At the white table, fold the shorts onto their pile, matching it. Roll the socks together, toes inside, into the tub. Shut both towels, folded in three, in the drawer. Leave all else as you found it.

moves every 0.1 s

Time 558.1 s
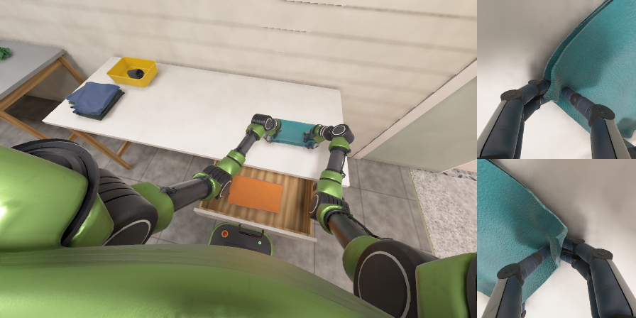C562 R598690375491598517547520414012t500484646i512513647m488511647e575641272 L549690384516598511582481554012t500516646i512487647m488487647e477638297

Ri500493499m500493499 Li500507499m500505500
Ri500494499m500493499 Li500506499m500505500
Rt500501500i500494500m500493499 Lt500499500i500506499m500505500
Ri500494500m500493499 Lt500500501i500506499m500505500
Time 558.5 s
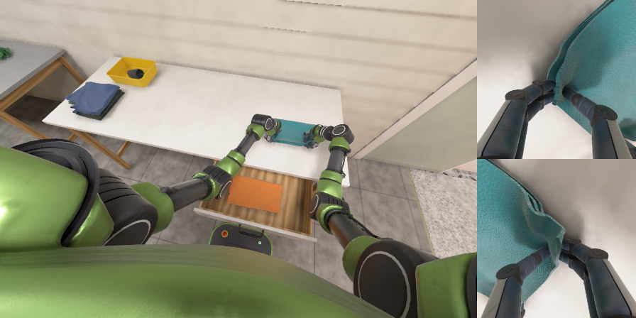C562 R599690375491598517547520414008t500483646i512509647m488507648e575641272 L549690384516598511582481554008t500518645i512492647m488493647e477638297

R499503499t500501500i500493499m500493499 Lt500499500i500506500m500505500
Rt500501500i500492499 Li500506500m500506500
Rt500505498i500495497m500494497 L500503499i500502499m500502499
Rt500512496i500491496m500490495 Lt500492497i500507496m500506497
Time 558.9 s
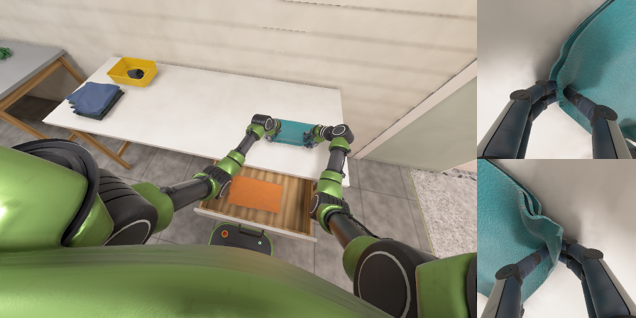C562 R599690375491598517547520414007t500481646i512505648m488505648e575641272 L549690384516598511582481554006t500518646i512495648m488496648e477638297

Rt500518493i500487493m500485492 Lt500485494i500511494m500510494
Rt500518492i500486493m500485492 Lt500482493i500514493m500513493
Rt500518493
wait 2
R500497498498499499500 L498497499499500501500
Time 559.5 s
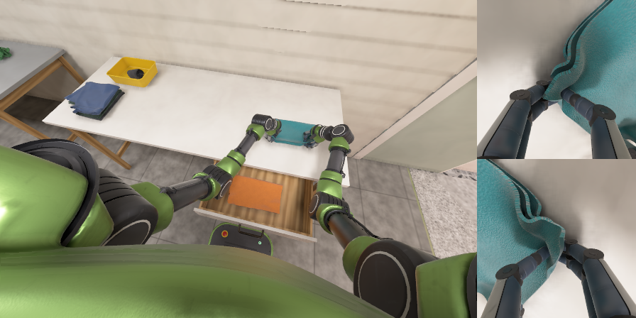C562 R598690376491598517547520414004t500483645i512504647m488504647e575641272 L549690384516598511582481554000t500514644i512497646m488499645e477638297

R500492498t500517493 L498492498
R500484497497499499500 L498484498498500502500m500510495
R499477496497499499500 L497477496498500502500
R498472494497499498500 L497472494498500502500
